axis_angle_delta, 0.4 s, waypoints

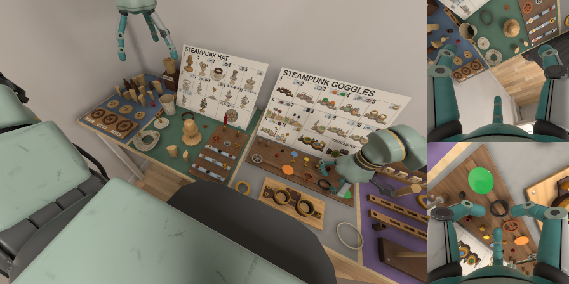R 475 -252 850, 0 1 -100, -48 88 0, 47, tips 0 -32 133, 28 16 133, -27 15 132. L 450 418 1184, 0 0 -100, 0 -100 0, 142, tips 0 82 147, 71 -41 147, -71 -41 147. Base. Head 26 53. Camera 92 33 1385, 53 27 -80, 45 -90 0

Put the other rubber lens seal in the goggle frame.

right position: -0.2 0.6 -3.5; rotation: -0.43 -0.60 -0.67 0.1; gripper: 4.7; thumb: 0.0 0.1 0.0; index: 0.0 0.0 0.0; middle: 0.0 0.0 0.0
left position: 0.0 0.0 0.0
base: 0.0 0.0 0.0
